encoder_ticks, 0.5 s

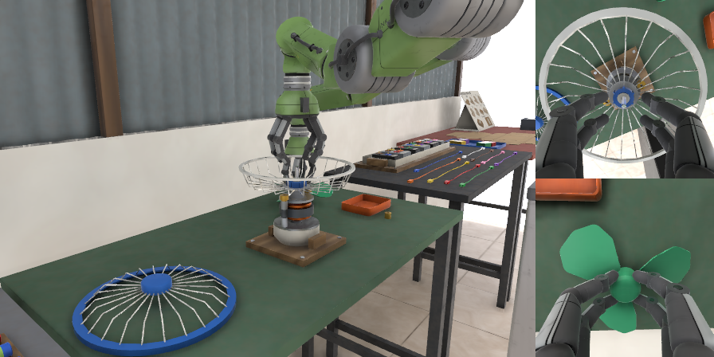R joints 7 23 34 23 151 97 54, 599 -257 829, -1 1 -100, 0 100 1, 18, tips 20 -15 145, 18 18 145, -18 19 145, -18 -17 145. L joints -31 -29 84 52 129 136 -140, 411 2 973, 0 0 -100, -49 -87 0, 45, tips 19 30 147, 18 -31 147, -18 -31 147, -18 31 147. Torso joints 798. Base. Camera -148 732 1143, 65 -73 -23, -75 -66 -1
2123,2310,2439,2310,3763,3152,2663,18,20,-15,145,18,18,145,-18,19,145,-18,-17,145,1698,1720,3005,2638,3514,3593,460,45,19,30,147,18,-31,147,-18,-31,147,-18,31,147,798,0,0,2048

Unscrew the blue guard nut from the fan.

2122,2324,2405,2310,3778,3116,2677,3,18,21,121,20,-34,104,-16,-33,105,-16,33,106,1701,1722,2999,2640,3520,3588,465,46,19,31,147,18,-31,147,-18,-31,147,-18,31,146,798,0,0,2048
